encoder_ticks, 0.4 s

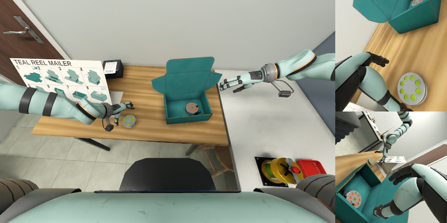R joints 106 90 -122 104 -16 57 44, 440 -261 221, 19 37 -91, -8 93 36, 62, tips 13 2 104, 18 76 105, 3 77 105. L joints 95 76 -126 132 20 -38 102, 391 214 76, 0 1 -100, -85 53 0, 81, tips 13 20 98, 17 -97 101, 4 -98 100. Torso joints 253. Base. Head 0 53. Camera 124 -1 583, 50 0 -87, 0 -100 0
3251,3071,656,3235,1865,2694,2547,62,13,2,104,18,76,105,3,77,105,3130,2910,614,3546,2281,1611,3207,81,13,20,98,17,-97,101,4,-98,100,253,0,0,2048,2047,2655

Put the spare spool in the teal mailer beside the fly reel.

3250,3071,656,3234,1865,2695,2546,62,13,2,104,18,76,105,3,76,105,2992,2859,676,3469,2188,1610,3248,81,13,13,102,17,-83,106,4,-91,105,253,0,0,2048,2047,2655
